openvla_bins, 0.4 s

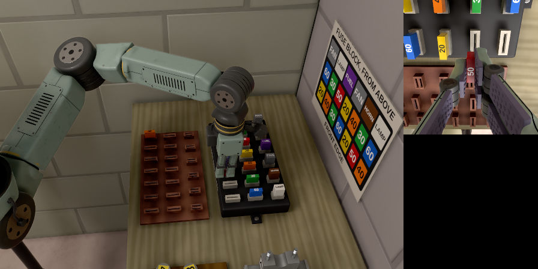R 55 82 909, -2 69 73, 10 72 -68, 8. Base. Camera 823, 1 -69 -73

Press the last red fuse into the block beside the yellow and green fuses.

139 132 128 128 128 128 0 128 128 128
